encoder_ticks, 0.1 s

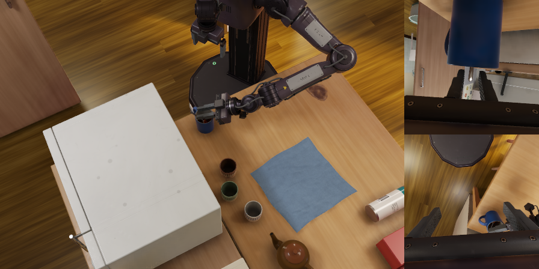R joints 151 4 -109 117 -45 48 -148, 302 59 982, 0 0 -100, 0 100 0, 110. L joints 16 71 -39 117 -19 12 56, 490 131 831, 47 -80 -36, 86 51 0, 24. Torso joints 602. Camera 1174 689 2353, -36 -29 -89, -54 84 -6
3769,2098,808,3375,1534,2591,361,110,2232,2861,1603,3381,1826,2187,2682,24,602

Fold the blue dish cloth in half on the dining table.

3769,2098,808,3375,1534,2591,362,110,2221,2906,1623,3405,1837,2201,2712,7,602
